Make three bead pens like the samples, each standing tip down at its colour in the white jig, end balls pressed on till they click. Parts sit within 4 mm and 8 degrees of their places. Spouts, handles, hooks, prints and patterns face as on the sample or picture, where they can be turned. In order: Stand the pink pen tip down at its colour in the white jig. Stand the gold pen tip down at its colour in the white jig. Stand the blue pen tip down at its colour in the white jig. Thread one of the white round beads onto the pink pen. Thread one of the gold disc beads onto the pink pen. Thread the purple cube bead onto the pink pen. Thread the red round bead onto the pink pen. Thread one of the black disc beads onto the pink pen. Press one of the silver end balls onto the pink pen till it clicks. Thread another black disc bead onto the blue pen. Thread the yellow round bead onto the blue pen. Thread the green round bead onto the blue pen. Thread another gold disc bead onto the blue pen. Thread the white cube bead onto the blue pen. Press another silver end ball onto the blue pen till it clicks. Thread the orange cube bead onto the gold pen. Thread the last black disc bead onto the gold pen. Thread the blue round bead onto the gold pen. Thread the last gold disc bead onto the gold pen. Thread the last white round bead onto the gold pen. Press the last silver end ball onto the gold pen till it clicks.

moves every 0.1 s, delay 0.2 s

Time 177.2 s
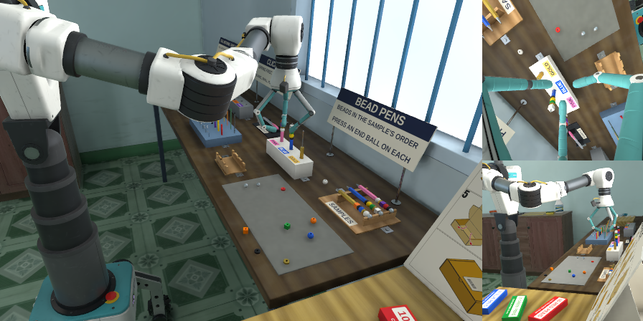C527 R528602476501600501419500559042t500473667i524514667m476514667e481543394

R469540460499481500500
R474534467500485500500
R480528475500490500500
R487519484
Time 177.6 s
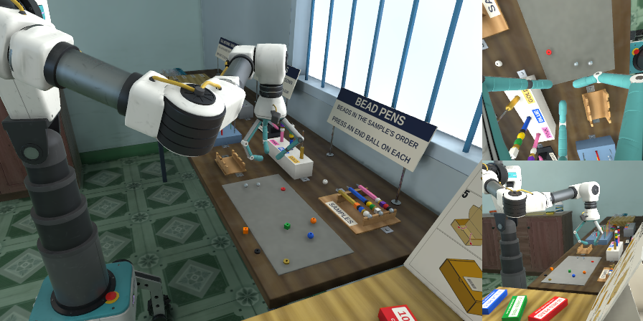C527 R517617461501600500407501538042t500473667i524514667m476514667e475550377

R491514490500498501500
R495508494
R496505496
hold
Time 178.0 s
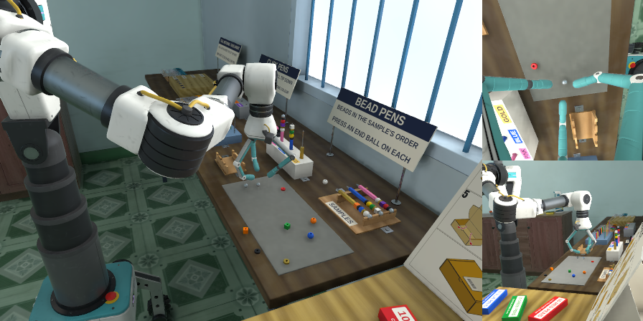C527 R512624456500600500405500532042t500473667i524514667m476514667e472553372

R498501500
hold
hold
hold
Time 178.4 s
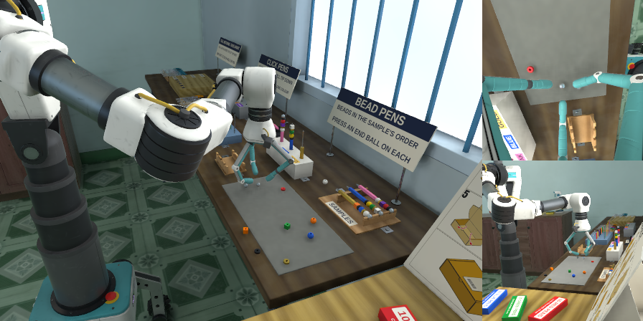C527 R511625455500600500405500532042t500473667i524514667m476514667e472553372

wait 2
R500504501t500504500i496498500m504497500
R501510501
R500513501t500504500i496498500m504497500
R500511501t500504500i496498500m504498500
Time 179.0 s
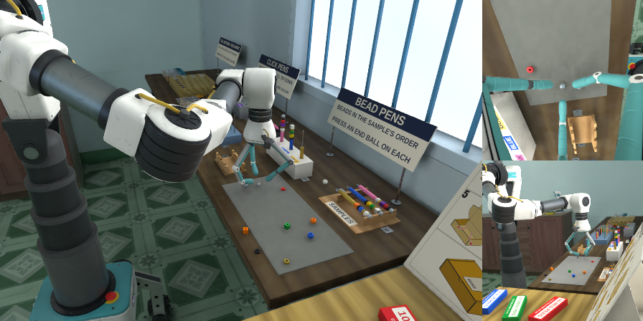C527 R512626455500600500405500532037t500475667i522513667m478513667e472553372

R499507500t500504500i496498500m504498500
Rt500504500i496497500m504498500
Rt500504500i496497500m504498500
Rt500504500i496498500m504498500
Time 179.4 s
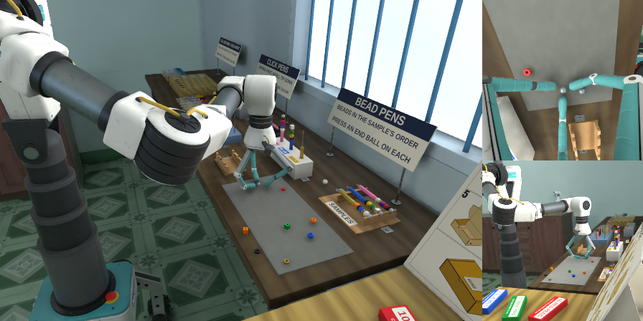C527 R512630455500600500405500532026t500481667i517510667m483510667e471555372

Rt500504500i496498500m504498500
Rt500504500i496498500m504498500
Rt500504500i496498500m504497500
Rt500504500i496498500m504497500
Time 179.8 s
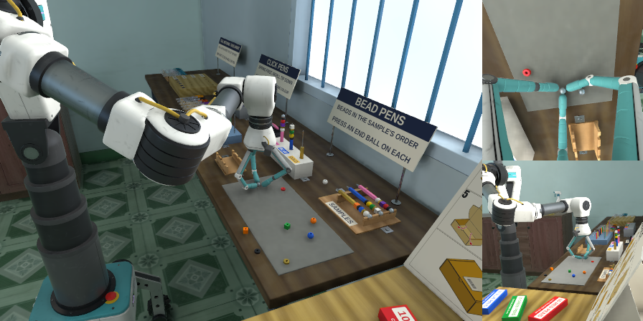C527 R512630455500600500405500532013t500487667i511506667m489507667e471555372

Rt500504500i496498500m504498500
R499497501t500499500i499499499m501500499
R499492501t500502498i497498497m504498497
R501484503
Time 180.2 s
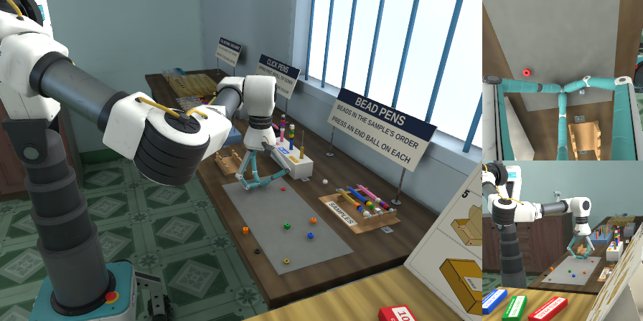C527 R512630455500600500405500532007t500490667i509505668m492505668e471555372

R505472509500503500500
R511464518500506500500i496499499m503498499
R518458527500509500500
R523457534499511500500
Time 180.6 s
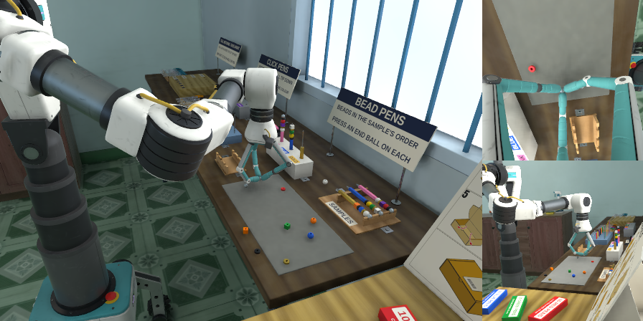C527 R514622457500600501406500535007t500490666i509505667m492505667e473552375

R526456537499512500500m504498498
R526457539500513500500t500502500
R526456539500513499500i496498498
R526457538500513499500
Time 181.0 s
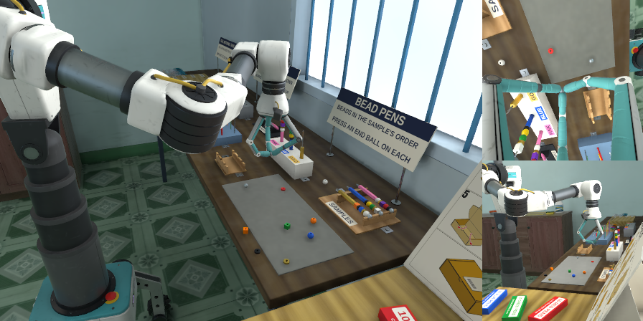C527 R523608469499600500412499547006t500490666i508505667m492505667e479545389

R525460538500512499500
R524465536500511499500
R521475532500508499500
R516485525
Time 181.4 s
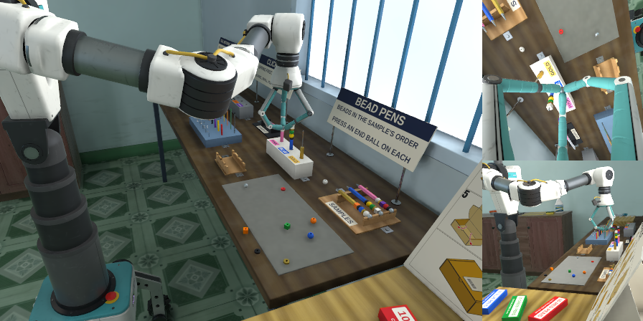C527 R531596481500600500419500559006t500490667i508505667m492505667e482539402

R512493518500502499500
R508497512
R505499509
R503499506
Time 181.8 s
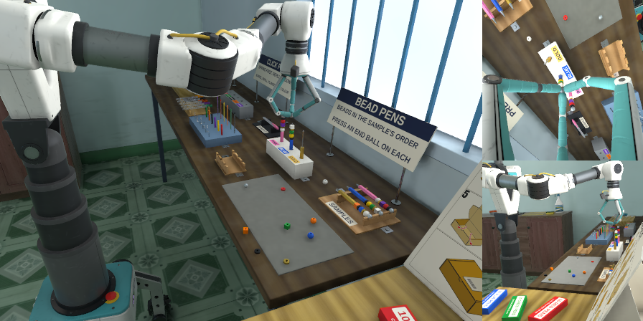C527 R538591489500600500423500563006t500490667i508505667m492505667e483532417

R501499504
hold
hold
hold
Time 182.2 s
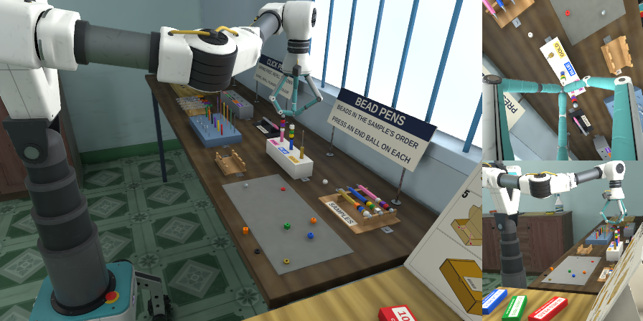C527 R539591491500600500423500563006t500490667i508505667m492505667e482531419

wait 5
R497503501
R496508502
R496513502
R497515502
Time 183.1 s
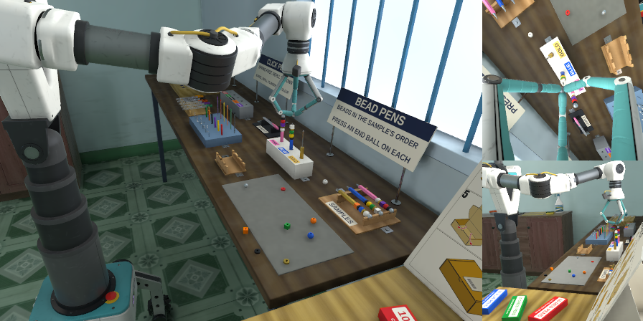C527 R539591491500600500423500563006t500490667i508505667m492505667e482531418

R498514501
R499512501i496499497
R499507500
hold
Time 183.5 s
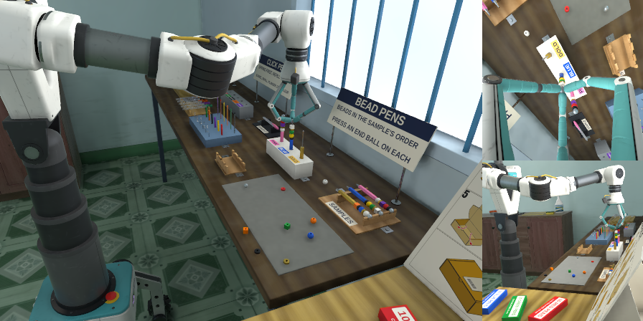C527 R538597491500600500423500563006t500490667i508505667m492505667e482535419

hold
R498503500t500503498i494498497m505496496
R499507501t500508495i488495493m511493492
R499510501t500513492i482491488m517489488
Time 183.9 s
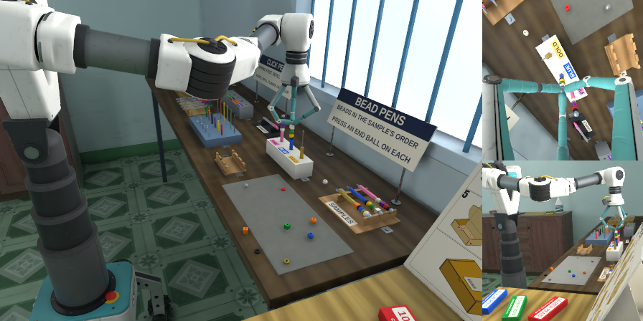C527 R538598491501600500423500563006t500490667i508505667m492505667e482535418

R499513501t500513492i481490487m519489487
R499513500
Rt500513493i482489489m519489489
Rt500513493
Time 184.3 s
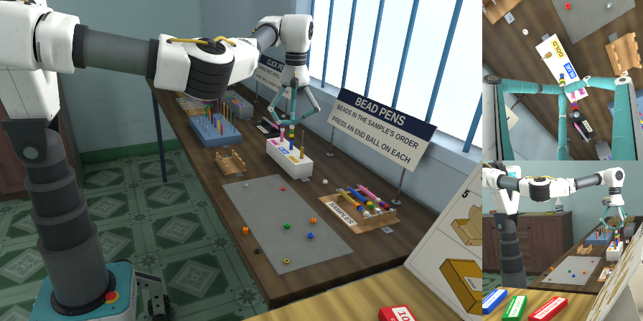C527 R538599491501600501423501563005t500492664i508505665m492505665e481536419

hold
R498512500
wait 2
R498507500e501499499
R498502500t500512494i483490491m517490491
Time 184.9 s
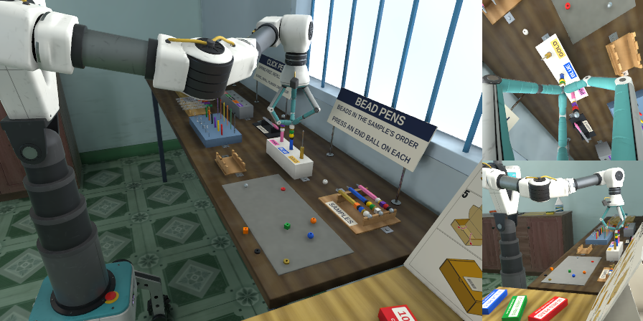C527 R538599491501600501423501563005t500492664i508505665m492505665e481536419

R498497500t500511494i484491491m516491491
R498494500t500511494
R498494500
R498494500500500500500t500510495i485492491m515491491
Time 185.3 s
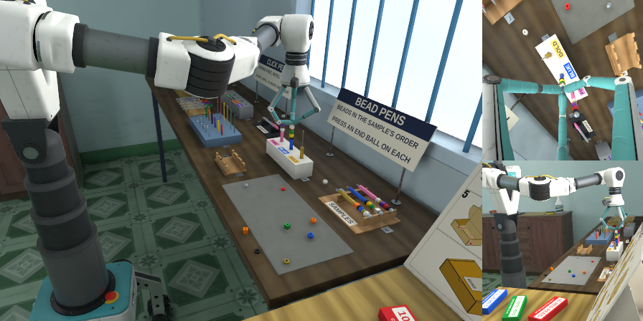C527 R538599491500600500423500563005t500492664i508505666m492505666e482534419

hold
hold
hold
R500499501t500508496i489494493m511493493
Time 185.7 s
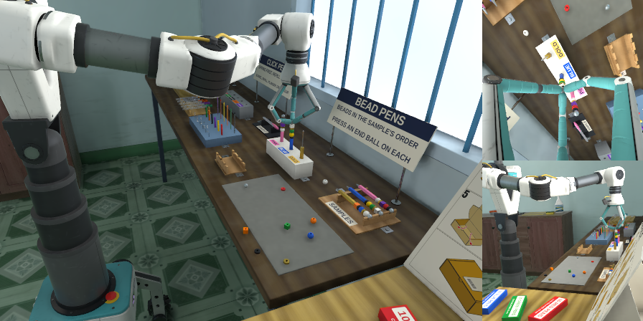C527 R538597491500600500423500563005t500492665i508504667m492504667e482534418

R501501501t500503499i496498498m504498498
Rt500499500i500500501m500500501
Rt500498500i501501500m499500500
Rt500498500i502501500m498501500
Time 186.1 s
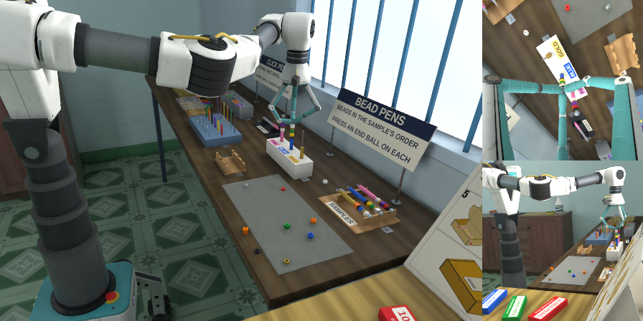C527 R539598491500600500423500563006t500491665i508505667m492505667e482534419

R498498501t500497500i503501500m497501500
R498491501t500494501i506503500m494504500
R497483498t500488501i510506500m490506500
R492479485500503500500t500486502i512507500m488507500
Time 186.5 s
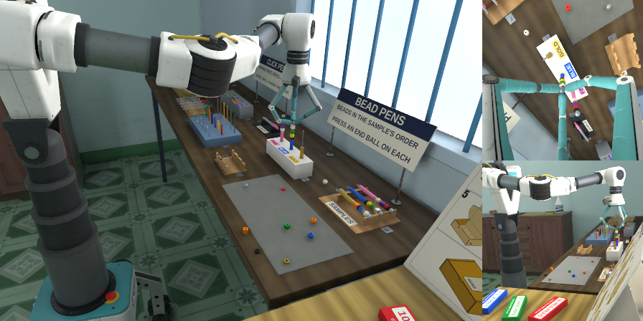C527 R539597491500600500423500563015t500487665i512506667m488507667e482534419

R486482469500507500500
R480495454500511500500i504503500
R477507445500513500500
R475518441500513501500
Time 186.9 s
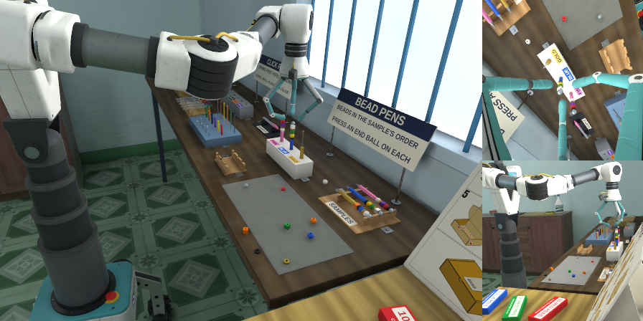C527 R535592483501600500427500569042t500473667i524513667m476513667e483535407

R474521441500513501500
R474523442499513501500
R474523442499514501500e482517439
R474523442499514501500
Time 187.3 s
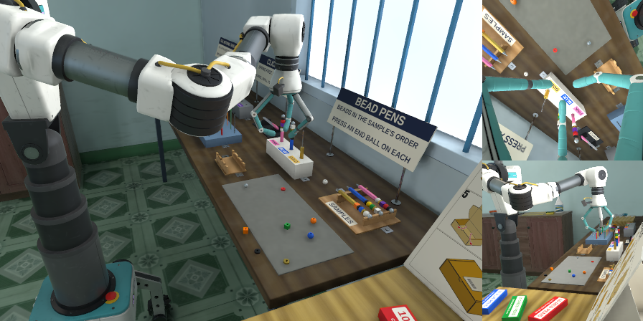C527 R526599462501600500439500579042t500473667i524514668m476514667e479544384

R474523442500514501500
R474523442500513501500
R474523442500513500500
R475523442500513500500
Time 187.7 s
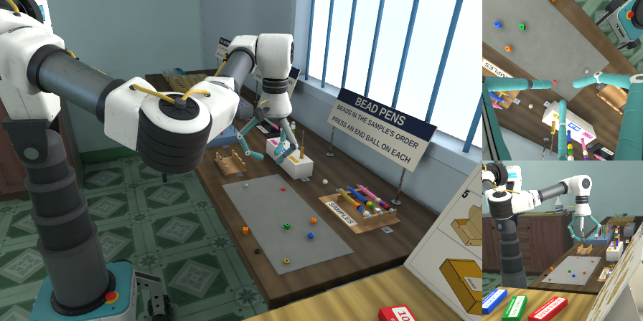C527 R517607441500600500453500588042t500473667i524514668m476514667e470548363

R475523442499514500500
R475523442499514501500
R476522445499513501500
R480520455500509500500
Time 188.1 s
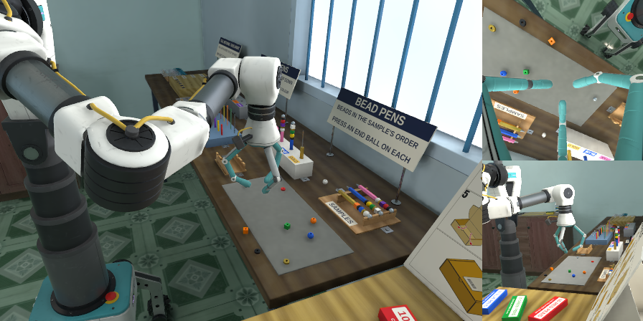C527 R509616421501600500469500595042t500473667i524514668m476514667e458550344

R484519467500506500500
R489516479
R493512487
R496508493
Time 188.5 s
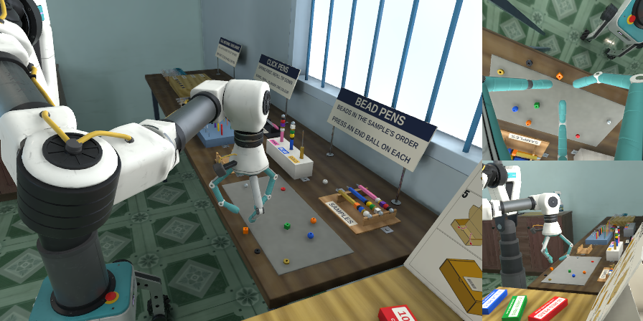C527 R503623407500600500477500597042t500473667i524514668m476514667e448548334

R498505496
hold
R499500499
R499499500500501500500
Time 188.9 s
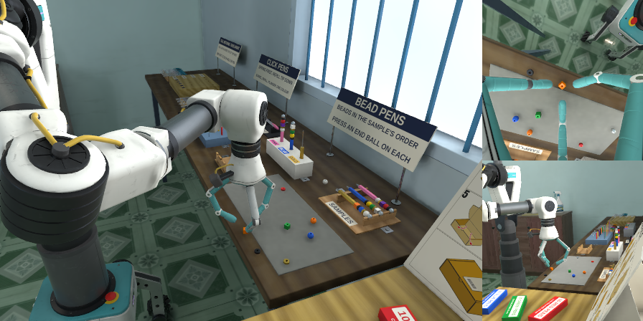C527 R502626405500600500478500597042t500473667i524514668m476514667e446548332

hold
hold
hold
hold
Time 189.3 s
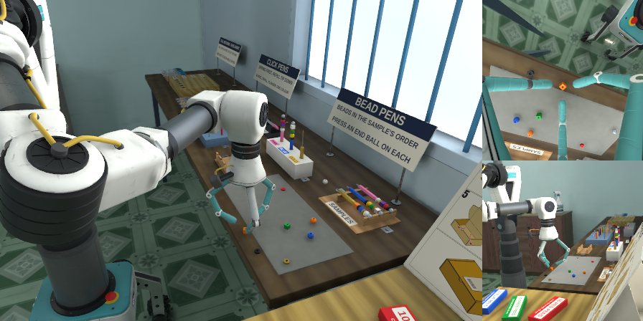C527 R502626405500600500478500598042t500473667i524514668m476514667e446548332

R499505501t500505500i496497500m504498500
R499510501
R499513501t500505500i496498500m504498500
R499511501t500505500i496498500m504498500
R499507501t500505500i496498500m504497500
Rt500505500i496498500m504497500
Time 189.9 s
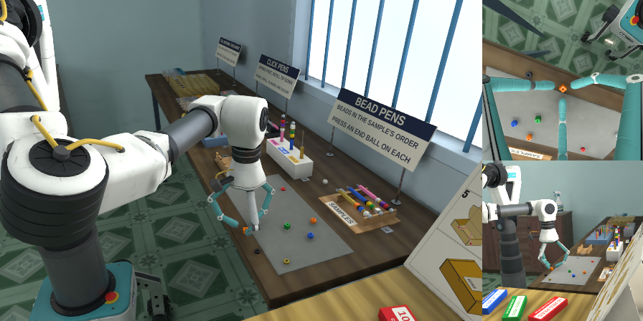C527 R502629405500600500478500598033t500478667i520511667m480512667e446549333

Rt500505500i496498500m504498500
Rt500505500i496498500m504498500
Rt500505500i496497500m504498500
Rt500505500i496497500m504498500
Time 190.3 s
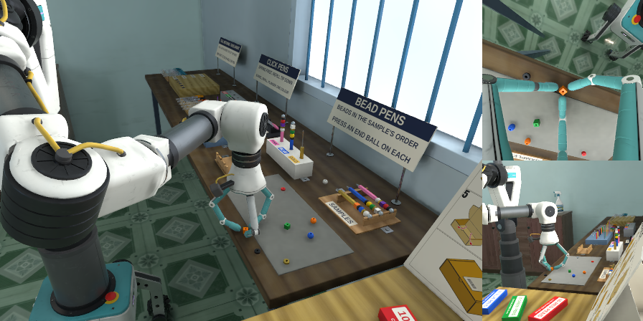C527 R502631405500600500478500598018t500486667i514508667m486508667e446550333

Rt500505500i496498500m504498500
R499497501t500501500i499500500m501500500
R499491502t500502498i496498498m503498498
R501482505i495497497m504497497
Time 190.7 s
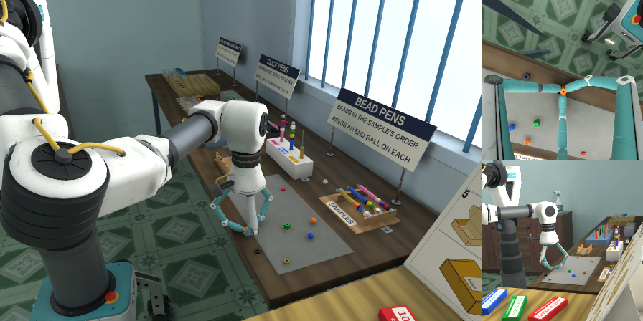C527 R502631405500600500478500598010t500491668i511506668m489506668e446550333

R508473516500497500500
R516468530500495500500
R523467543500492500500i496498497m504499498
R527469550499491500500e538500543
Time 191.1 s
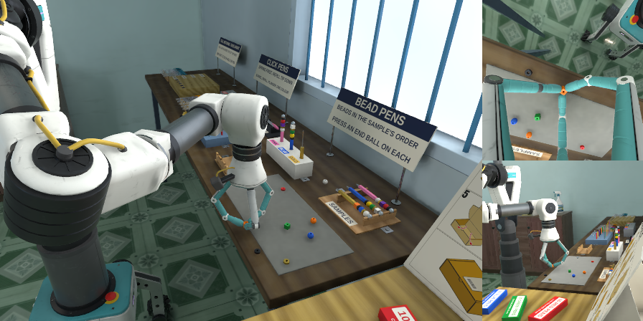C527 R504625408500600500477500597009t500491667i511506668m489505667e450549336

R529470554499491500500
R530470555500491500500
R530470555500490499500
R530470555500490499500
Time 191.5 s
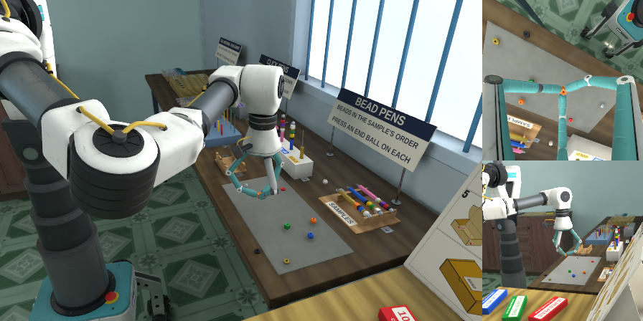C527 R512616422500600500468500595009t500491667i511505667m489506667e460550348

R530470555500490499500
R530470555500491499500
R530470555500491499500
R529471555500491499500
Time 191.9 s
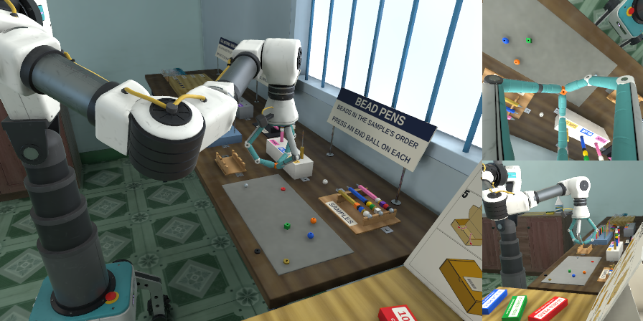C527 R525604444500600500456500590009t500491667i511505667m489506667e475546372

R529472554500491499500
R528474552500491499500
R524480545500493499500
R519487537
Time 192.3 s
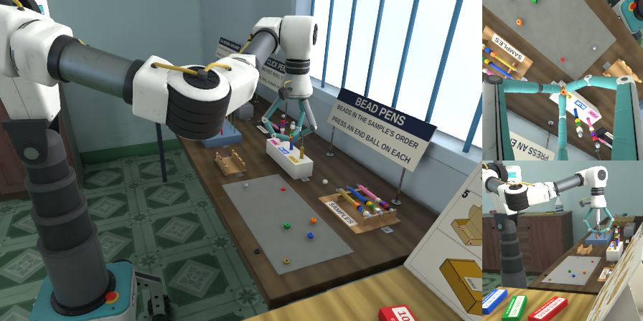C527 R535596460500600500447500585009t500491667i511505667m489506667e481540388

R513493526501498499500i495499498m505498497
R509496517
R505499510
R503499507
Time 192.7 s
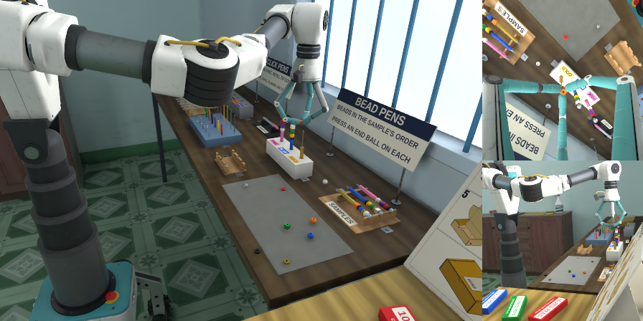C527 R543591474500600500442500581009t500491667i511505667m489506667e483534405

hold
hold
hold
hold
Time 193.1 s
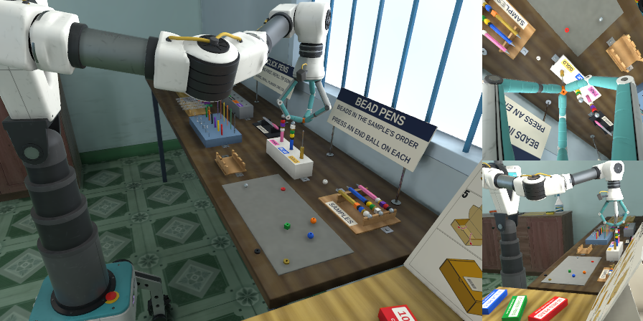C527 R545591477500600500442500581009t500491667i511506667m489506667e483533409

hold
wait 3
Rt500501500i495499497m505499497
hold
hold
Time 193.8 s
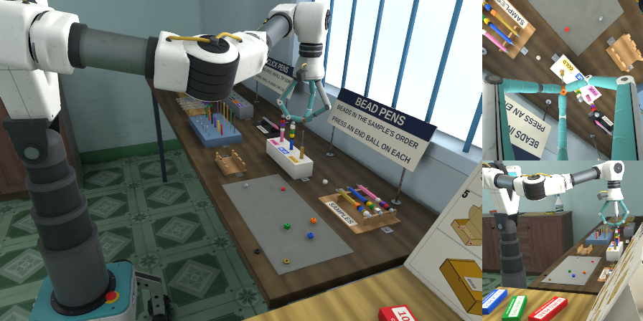C527 R545591477500600500442500581009t500491667i511506667m489506667e483533409

R499499501499502500500
R499499500499504500500
R499500500500507500500
R499500498500510500500
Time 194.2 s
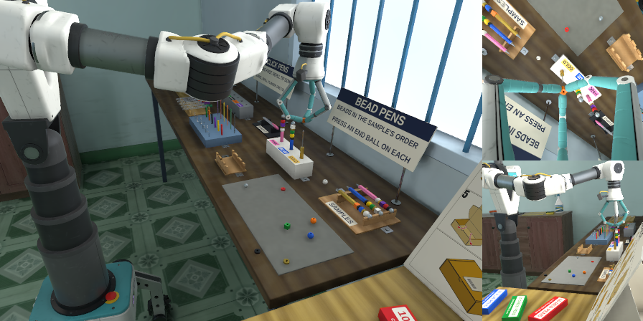C527 R545591477500600500443500582009t500491667i511506667m490506667e483532409

R498501498500513500500
R498502498500514500500
R498506499500511500500
R499511499500507500500
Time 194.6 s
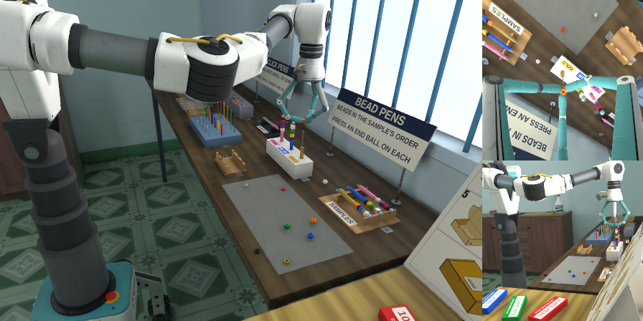C527 R545592476500600500455500589009t500491667i511506667m490506667e483534409

R499514500500504500500
R498515500
R498516501
R499519500
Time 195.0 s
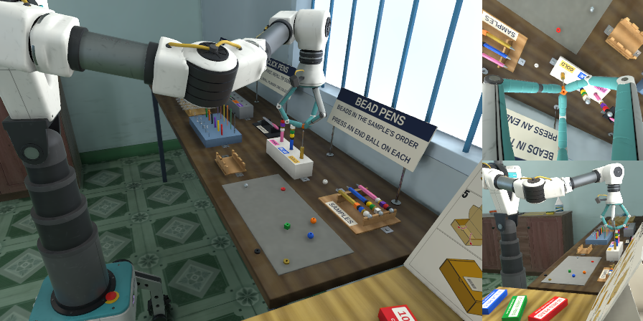C527 R545595476500600500461500592009t500491667i511506667m490506667e483536409

R499524500e498508502
R499528500
R499525500
R499519501
